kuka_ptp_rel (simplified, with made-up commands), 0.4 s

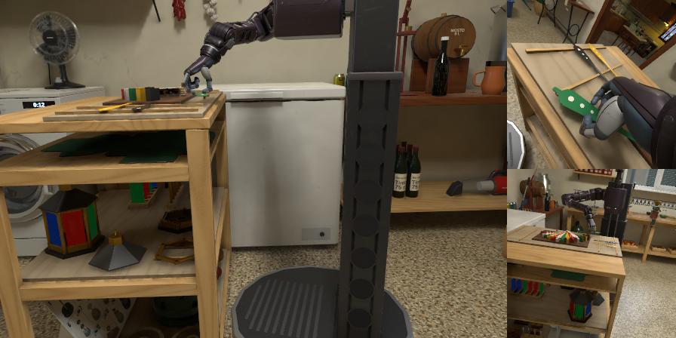R joints 66 58 -92 134 44 -50 52, 370 -68 869, -11 14 -99, 78 63 0, 12, tips 14 21 91, 14 55 92, 6 36 59, -8 34 52, -18 33 47. Torso joints 654. Base. Camera -64 952 944, 25 -93 -27, -97 -25 -2

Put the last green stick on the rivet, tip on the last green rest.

PTP_REL {A1 2.59, A2 0.61, A3 1.38, A4 1.69, A5 3.74, A6 -1.84, A7 -0.38}
GRIP(9.1)
